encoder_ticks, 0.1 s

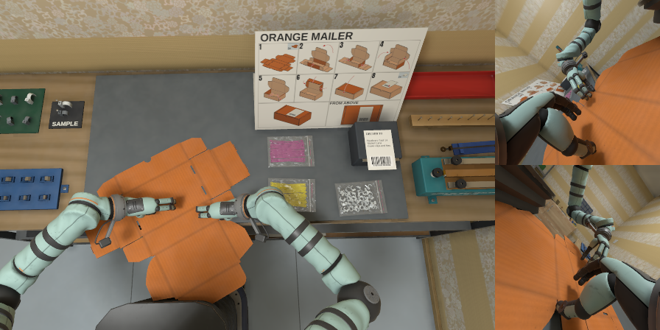R joints 28 50 -37 107 114 -60 -44, 400 -114 831, 5 34 -94, 4 94 35, 45, tips 19 11 104, 18 69 106, 4 69 105. L joints 30 33 -35 110 86 -64 -14, 414 19 855, 8 -32 -94, -20 92 -33, 48, tips 11 -9 105, 18 -70 105, 4 -69 105. Torso joints 247. Base. Camera 256 -208 1808, 28 0 -96, -2 -100 0
2364,2618,1630,3262,3342,1364,1546,45,19,11,104,18,69,106,4,69,105,2391,2426,1648,3305,3022,1315,1887,48,11,-9,105,18,-70,105,4,-69,105,247,0,0,2048

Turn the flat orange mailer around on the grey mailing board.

2353,2622,1639,3262,3338,1372,1538,44,19,12,104,18,69,106,4,70,105,2287,2448,1655,3431,2941,1338,1934,48,12,-9,104,18,-70,105,4,-69,105,247,0,0,2048
